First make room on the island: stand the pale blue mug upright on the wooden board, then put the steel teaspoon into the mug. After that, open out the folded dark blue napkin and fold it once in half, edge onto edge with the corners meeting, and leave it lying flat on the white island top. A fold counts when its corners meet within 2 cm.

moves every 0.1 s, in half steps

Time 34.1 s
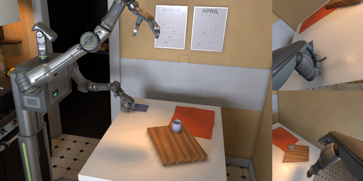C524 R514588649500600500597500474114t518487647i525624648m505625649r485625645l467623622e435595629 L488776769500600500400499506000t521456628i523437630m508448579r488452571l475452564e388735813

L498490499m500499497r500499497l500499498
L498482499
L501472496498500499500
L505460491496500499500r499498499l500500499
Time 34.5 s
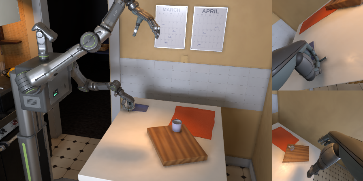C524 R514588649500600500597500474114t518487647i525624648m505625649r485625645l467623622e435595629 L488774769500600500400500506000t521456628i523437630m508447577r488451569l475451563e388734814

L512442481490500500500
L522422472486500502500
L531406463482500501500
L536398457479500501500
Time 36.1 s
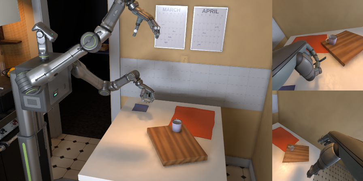C524 R514588649500600500597500474114t518487647i525624648m505625649r485625645l467623622e435595629 L527735721499589454400500503000t521456628i523437630m508447577r488449569l474451562e436731788

L583472395478498499500
L583472395478498499500
L582472397478498499500
L582472397478496499500
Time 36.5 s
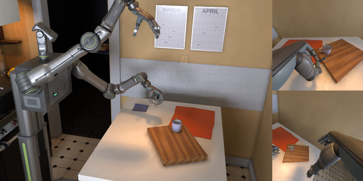C524 R514588649500600500597500474114t518487647i525624648m505625649r485625645l467623622e435595629 L542731704498582443400500503000t521456628i523437630m508447577r488449569l474451562e448730771

L582472397478496499500
L582474397478496499500
L584474398478496499500
L584474398478496499500
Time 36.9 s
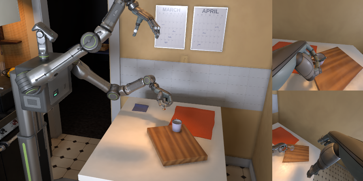C524 R514588649500600500597500474114t518487647i525624648m505625649r485625645l467623622e435595629 L556727686499574433400500501000t521456628i523437630m508447577r488449569l474451562e457725755

L582472397478496499500
L582472397478496499500
L582474397478496499500
L576476405480496500500
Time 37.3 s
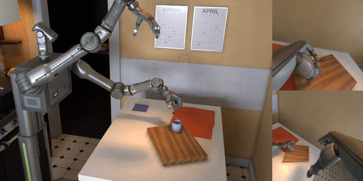C524 R514588649500600500597500474114t518487647i525624648m505625649r485625645l467623622e435595629 L571722668499565424400499501000t521456628i523437630m508447577r488449569l474451562e466715740

L553482435
hold
hold
hold
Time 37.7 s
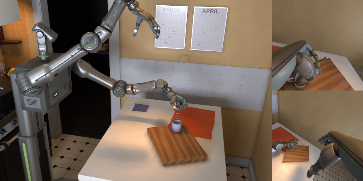C524 R514588648500600500597500474114t518487647i525624648m505625649r485625645l467623622e435595629 L576720662499562422400499500000t521456628i523437630m508447577r488449569l474451562e470708733

hold
hold
hold
hold
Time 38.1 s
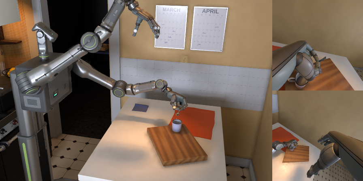C524 R514588649500600500597500474114t518487647i525624648m505625649r485625645l467623622e435595629 L576721662500562422400499499000t521456628i523437630m508447577r488449569l474451562e470708733

L497498498
hold
hold
hold
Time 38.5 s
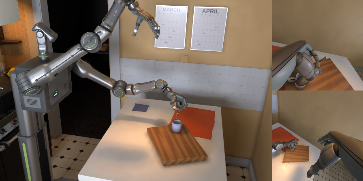C524 R514588649500600500597500474114t518487647i525624648m505625649r485625645l467623622e435595629 L576721662500562422400499499000t521456628i523437630m508447577r488449569l474451562e470708732

L495496496
hold
hold
L492512497498500499500
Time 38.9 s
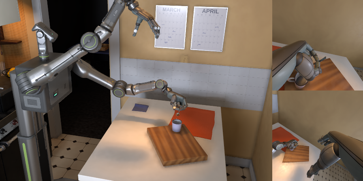C524 R514588649500600500597500474114t518487647i525624648m505625649r485625645l467623622e435595629 L576721662500562422400499499000t521456628i523437630m508447577r488449569l474451562e470708732

L485532496
L482552497t501497499i501504497
L482556497498500499500
L488552499
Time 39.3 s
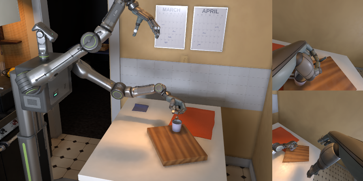C524 R514588649500600500597500474114t518487647i525624648m505625649r485625645l467623622e435595629 L574729661500561421400500499000t521456628i523437630m508447577r488449569l474451562e468713732

L492550501
L495544504
L496542505
L495542506
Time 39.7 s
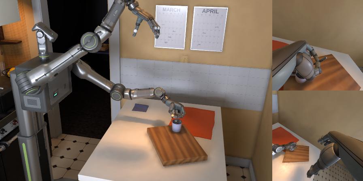C524 R514588649500600500597500474114t518487647i525624648m505625649r485625645l467623622e435595629 L574737662500561421400500500000t521456628i523437630m508447577r488449569l474451562e466715732

L496542505
L495534504
L496518502
hold
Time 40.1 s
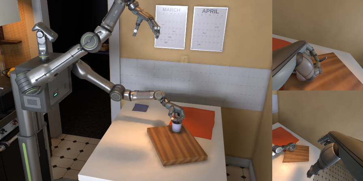C524 R514588649500600500597500474114t518487647i525624648m505625649r485625645l467623622e435595629 L574743663500561421400500500000t521456628i523437630m508447577r488449569l474451562e465716732

hold
L496496499
hold
hold
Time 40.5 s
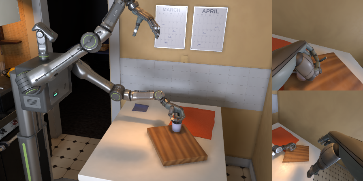C524 R514588649500600500597500474114t518487647i525624648m505625649r485625645l467623622e435595629 L574743663501561421400500499000t521456628i523437630m508447577r488449569l474451562e465716732

L494494501
hold
hold
hold
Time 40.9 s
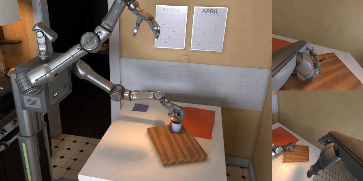C524 R514588649500600500597500474114t518487647i525624648m505625649r485625645l467623622e435595629 L574742663501561421400500499000t521456628i523437630m508447577r488449569l474451562e465717732

Li500504498
Lt500498500i500502499
Lt500501500i501500500
Li500499500
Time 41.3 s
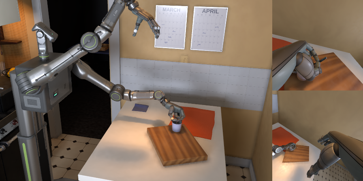C524 R514588649500600500597500474114t518487647i525624648m505625649r485625645l467623622e435595629 L574743663501561421400500499000t521456628i523437630m508447577r488449569l474451562e465717732

hold
Lt500501500i499498500
Lt500502500i500498500
Lt500505500i499492500m500501504r500502503l500501502
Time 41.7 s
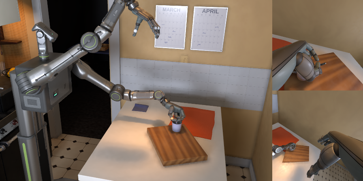C524 R514588649500600500597500474114t518487647i525624648m505625649r485625645l467623622e435595629 L574742663501561421400500499000t521458628i523434630m508447577r488449569l474451562e465717732

Lt500508501i499490500m500500507r500502504
Lt499511502i498488500m500501508r500501503l501502506
Lt499509500i498490500m500500507r500500502
Li499494500r500500502l500500504
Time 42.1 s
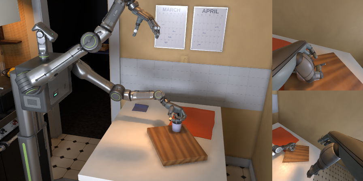C524 R514588649500600500597500474114t518487647i525624648m505625649r485625645l467623622e435595629 L574742663501561421400500499018t520470629i520420630m508448587r488451573l474453568e465717732

Lt500500499r500500502l500500502
Lr500500502l501500502
Lt500499500m499500501r500500502
L495484506t500502500i500498500r500500502l501500502
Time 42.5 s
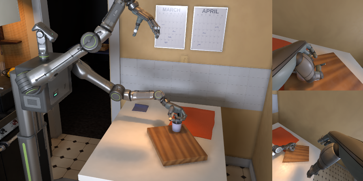C524 R514588649500600500597500474114t518487647i525624648m505625649r485625645l467623622e435595629 L574742663501561421400500499018t520469628i520419630m507448588r488451576l475453570e465717732

L495462519t500501500i500500499r500500502l500500501
L494442531t500503500i500497500
L495432536t500502500i499500500r500501501
L495432539t499503500i499497500r500501501
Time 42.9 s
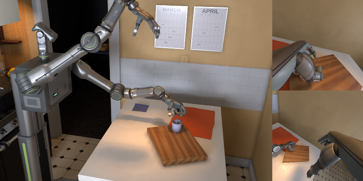C524 R514588649500600500597500474114t518487647i525624648m505625649r485625645l467623622e435595629 L574734668501561421400500499022t520472628i520417630m507448588r488452578l474454571e465716736

L496432538t499504500i499496500r500501501
L497444530
Lt500502500
hold
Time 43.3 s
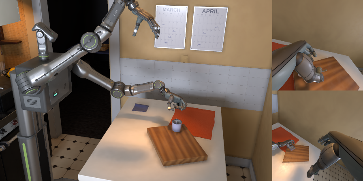C524 R514588649500600500597500474114t518487647i525624648m505625649r485625645l467623622e435595629 L574726673501561421400500499027t519475628i519413630m507448588r488452578l474454571e467714741

L496494499
hold
hold
hold
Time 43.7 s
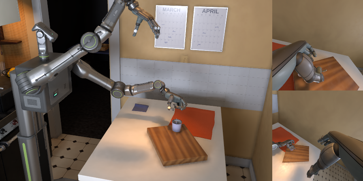C524 R514588649500600500597500474114t518487647i525624648m505625649r485625645l467623622e435595629 L574726673501561421400500499027t519475628i519413630m507448588r488452578l474454571e467714741

Lt501503505i500495507m500500506
Lt501513515i502483517m499497527
Lt501526519i503471518m499471551
Lt501531512i507473510m500441551
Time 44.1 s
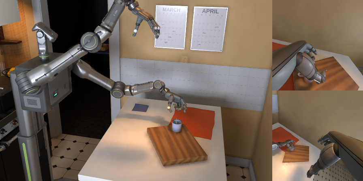C524 R514588649500600500597500474114t518487647i525624648m505625649r485625645l467623622e435595629 L574726673501561421400500499055t520490644i521392648m506443620r488452578l474454571e467714741

Lt499521504i506487502m502434529
Lt498509499i505494499
Lt498504499m501482499
hold
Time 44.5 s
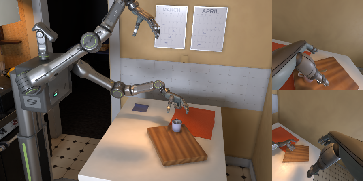C524 R514588649500600500597500474114t518487647i525624648m505625649r485625645l467623622e435595629 L574726673501561421400500499114t519512647i528377649m508377649r488452578l474454571e467714741

L491496505503500500500t499498500i501502500m500501499
L473496532508500499500t499495501i501500500m500501500
L453496565516500499500t500491502i500501500m500503500r500500498l501500498
L437496588520502500500t500497500i500499499m500503500r500500501l501500500
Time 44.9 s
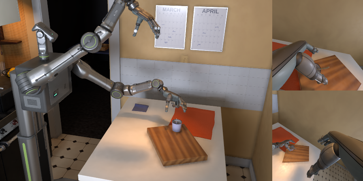C524 R514588649500600500597500474114t518487647i525624648m505625649r485625645l467623622e435595629 L569726679501565424400501499107t518506649i528383650m508379649r488452577l475454570e465717745

L431494596522502501500t500498500i500498499m500501500r500500501
L430492597523502503500t500495501i500498500m500503501r500499498l500500499
L429494595524502501500t500498500i501496498m500504500r500499500l500500501
L431494593524502501500i500499498m500505500r500500501l500500501
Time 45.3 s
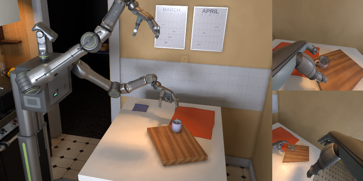C524 R514588649500600500597500474114t518487647i525624648m505625649r485625645l467623622e435595629 L560726694501574432400500499102t518502649i528383650m508382649r488452577l475454570e459722759

L431496593524502501500t500499499i500501499m500504500l500500501
L431496596523502503500i500504500m500504500
L431496596523504503500t500497500i500505500m500505500
L432500594523504503500m500503500
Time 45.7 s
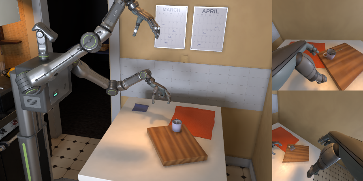C524 R514588649500600500597500474114t518487647i525624648m505625649r485625645l467623622e435595629 L547726712500583444400500500095t518500648i528388649m508388649r488452579l474454571e453723773

L432504591523502503500t500497500i500504500m500503500
L434512588524502501500t500497500i501500500m500501500r500500499
L437516585524502501500t500494500i500501500m500503500r500500497l501499497
L439524582523502503500t500498500i500502500m500503500r501500500l501500500
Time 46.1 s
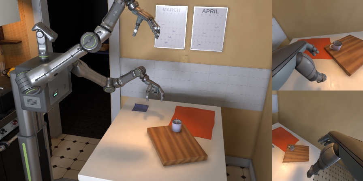C524 R514588649500600500597500474114t518487647i525624648m505625649r485625645l467623622e435595629 L537729728499590456400499500088t518496648i528389649m507391649r488452577l475453570e446723787

L442530579523502503500t500499500i500501500m500501500r500500501
L444538576522502501500t500494500i500503500m500503500r500500499l500500499
L447544572522502501500t500497500m500503500r500500501l500500501
L448550571522502501500i500504500m500504500r500500501l500500501
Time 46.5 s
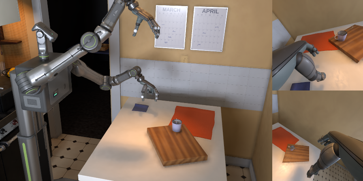C524 R514588649500600500597500474114t518487647i525624648m505625649r485625645l467623622e435595628 L528736741498595468400498501081t518492648i528393649m507394649r489452578l475454571e437723798

L448552571522500501500t499498500i500504500m500505500l500500501
L448552571522500501500i500504500
L447552568522502501500t500496500i500504500m500504500
L447552568522502501500i500504500
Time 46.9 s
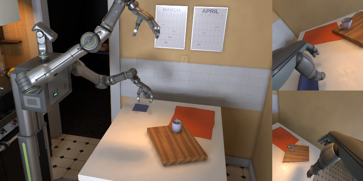C524 R514588649500600500597500474114t518487647i525624648m505625649r485625645l467623622e435595628 L519745754497598479400497501073t518489648i528398649m507400649r488452579l475453571e427723806

L447552568522502501500i500501500m500502500r500500499l500500499
L449552569523500500500t500494500i500503500m500504500r500500496l500500497
L449552569523500500500t500498500r499500500l501500500
L449552569523500500500t500498500i500505500m500503500r500500502
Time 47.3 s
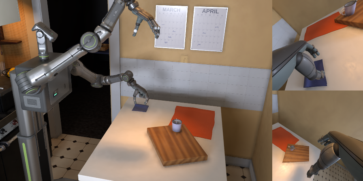C524 R514588649500600500597500474114t518487647i525624648m505625649r485625645l467623622e435595628 L511754766497600492400497501065t518485648i528401649m507403649r488452577l475453570e417724813

L451548563520502500500t500498500i500501500r500500502l500500501
L464532543514500501500t500493500i500502500m500503500r500499498l500500498
L480514523t500501500m500501500r499500500l500500501
Lt500502500m500499500r500500501l500500501
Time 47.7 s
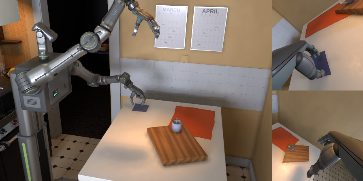C524 R514588649500600500597500474114t518487647i525624648m505625649r485625645l467623622e435595628 L506760774497600500400497501060t518483648i528404649m507406649r488452578l475454570e409724817

Li500501500
Lm500499500
hold
L497498498
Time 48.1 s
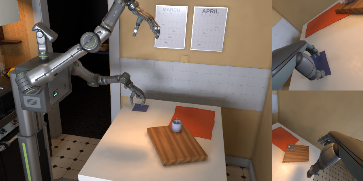C524 R514588649500600500597500474114t518487647i525624648m505625649r485625645l467623622e435595628 L506760774496600500400496501062t518484648i528404649m507404649r488452579l474453571e409724817

L497502498t500498500i500502500m500502500
L498522499500500497500t500495500i500505500m500505500
L500542500501502496500i500505500m500505500
L500552500t500495500i500505500m500505500
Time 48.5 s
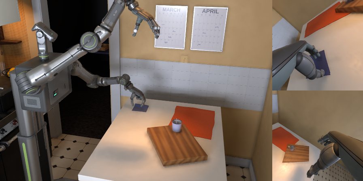C524 R514588649500600500597500474114t518487647i525624648m505625649r485625645l467623622e435595628 L506764774498600500400498501053t518480648i528409649m507409649r488452579l474453571e408726815

L498548499501500496500t500496500i500504500m500504500
L498536499m500502499r500500499l501500499
L497526498t500494499i500504499m500504499r500500496l501500497
L496514499t500500499i500501500m500501500r500501500l501500500
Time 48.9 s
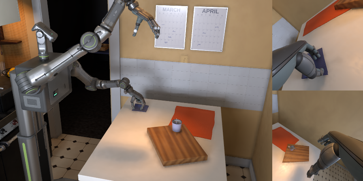C524 R514588649500600500597500474114t518487647i525624648m505625649r485625645l467623622e435595628 L506771774499600500400499501043t518475648i528414649m507414648r488452576l475453569e405731812

Lt500501500i500499500m500500501r500500502l500500501
Lr500500502l500500502
hold
hold
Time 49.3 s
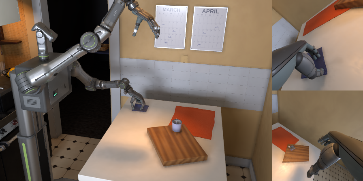C524 R514588649500600500597500474114t518487647i525624648m505625649r485625645l467623622e435595628 L506771774499600500400499501046t518477648i528413649m507413649r488452579l475454571e404731812

hold
L501500498t500497500i500501500m500502500
L504498498t500496499m500502499
L506498499t500490499i500504500m500505499r500500498l500500498
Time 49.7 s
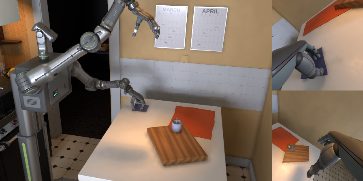C524 R514588649500600500597500474114t518487647i525624648m505625649r485625645l467623622e435595628 L507771774499600500400499501041t518474647i528415649m507415649r488452578l475454571e404731812

L506498499t501485497i500506499m500507498r500500496l501500497
L506498499t501486497i500506499m500507498
L507498498t501489498i499506499m500507499r500500496l501499497
L507498498i499505499r500500497l501499497
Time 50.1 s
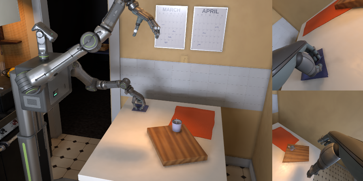C524 R514588649500600500597500474114t518487647i525624648m505625649r485625645l467623622e435595628 L508771774499600500400499501017t519458645i527422648m507424647r488452574l475453567e405731811

L507498498t500496500i500505500m500504500r500500497l500499497
L506498499t500496499i500505499m500504499r500499497l500500497
L506496499t500496499i500504500m500504499r500499497l500500497
Lt500496499i500504500m500504500r500499497l500499497
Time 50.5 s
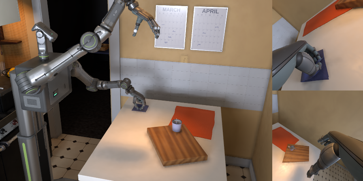C524 R514588649500600500597500474114t518487647i525624648m505625649r485625645l467623622e435595628 L510771774499600500400499501007t519453644i527428647m507429646r489452570l475452563e407732810

Lt500497500m500503500r499499497
L498498499t500497500i500503500m500503500
Lt500496500i500503500m500503500r499499498l500499499
Lm500503500r500498499
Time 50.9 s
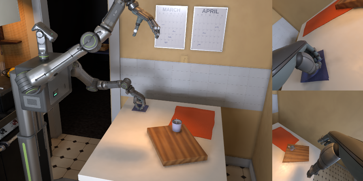C524 R514588649500600500597500474114t518487647i525624648m505625649r485625645l467623622e435595628 L510771774499600500400499501001t519450644i527431648m507432647r488451567l474451561e407732810

Lt499500500r500498499
Lt499502501i500501500m500500501
L498498499499500502500t499504502i500500501
Lt499505502i500499501m500499501r500500501l501500501
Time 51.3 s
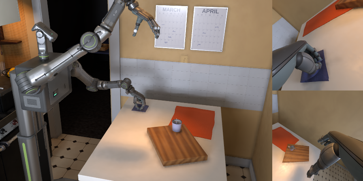C524 R514588649500600500597500474114t518487647i525624648m505625649r485625645l467623622e435595628 L510771773499600500400499501004t518453646i527432648m507432648r488449567l474450561e407732810

Lr500501502l501501502
L498500499r500501504l501501503
Lt500502501r500501504l500501504
Lm500499501r500501504l500501504
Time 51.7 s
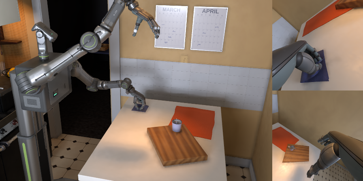C524 R514588649500600500597500474114t518487647i525624648m505625649r485625645l467623622e435595628 L510771774498600499400498501006t518456647i527432648m507432648r488450571l474452564e407731810

Lr500501503
Lr500501503l501501502
Lt500501500
L500500500t500502500i501498501m500499500r500500502l500500502
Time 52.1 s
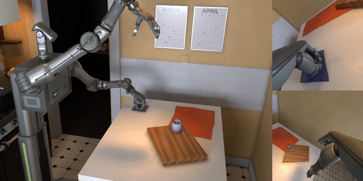C524 R514588649500600500597500474114t518487647i525624648m505625649r485625645l467623622e435595628 L510771773498600499400498501007t518456647i527432648m507431649r488452575l475453567e408731810

L501500498t500500501i501501501m500501500r500501504l500501504
L504500498t500496499i500499500m500502499r500500503l500500502
L504500498t501490497i500502499m500505498r500500498l501500499
L504500498t502484495i499505498m500508497l501499497
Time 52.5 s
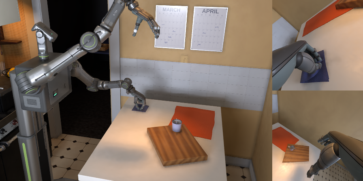C524 R514588649500600500597500474114t518487647i525624648m505625649r485625645l467623622e435595628 L511771774498600499400498501000t518452646i528434648m507434647r488452576l475453569e408731810

L504498498m500506498r500500496l501499497
L501498498t501489496r500500497l501499497
L498490499t501488496r500500497l500499497
L498474499r500500497l500500497
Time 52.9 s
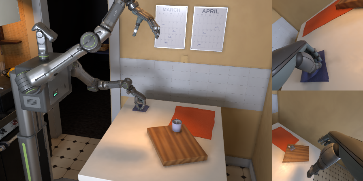C524 R514588649500600500597500474114t518487647i525624648m505625649r485625645l467623622e435595629 L511771774498600499400498501000t518452647i528434648m508434648r489452572l475452565e409731809

L498458499m499506498r500499497l500500497
L498448499r500499497l500499497
L497448498r499499497
L497448498i499505498r499499498l500499498
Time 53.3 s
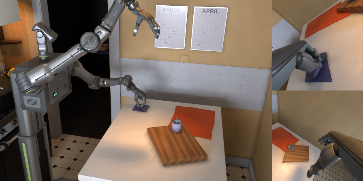C524 R514588649500600500597500474114t518487647i525624648m505625649r485625645l467623622e435595628 L512764774499600499400499501000t518452647i528434648m507435648r488451568l474451562e411727812

L497456498r499499498
Lr500498499l500499499
L498484499r500498499
hold
